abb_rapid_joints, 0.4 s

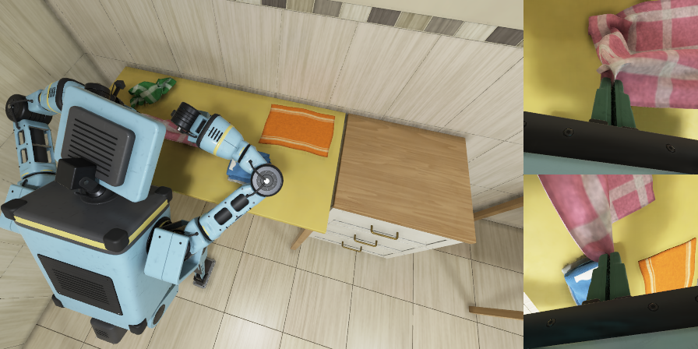R joints 147 44 -82 116 -85 98 -18, 490 -183 1029, 36 -1 -93, 93 0 36, 2. L joints 145 35 -79 113 95 -100 69, 486 126 1028, 35 -1 -94, -17 -98 -6, 2. Torso joints 298. Base. Camera 35 -528 1787, 41 12 -90, 27 -96 -1
T_ROB_R: MoveAbsJ [147.5,44.1,-82.4,116.0,-84.5,98.0,-17.7], vmax, fine, tool0;
T_ROB_R: g_MoveTo 1.8;
T_ROB_L: MoveAbsJ [144.9,34.9,-79.4,113.3,94.9,-99.5,68.6], vmax, fine, tool0;
T_ROB_L: g_MoveTo 2.5;
Set_torso [297.7];
Set_base [0.0,0.0,0.0];

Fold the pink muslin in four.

T_ROB_R: MoveAbsJ [145.0,46.4,-82.5,122.9,-80.4,97.7,-12.5], vmax, fine, tool0;
T_ROB_R: g_MoveTo 0.0;
T_ROB_L: MoveAbsJ [143.2,36.5,-80.6,120.2,99.2,-98.5,74.4], vmax, fine, tool0;
T_ROB_L: g_MoveTo 2.1;
Set_base [0.0,0.1,0.0];
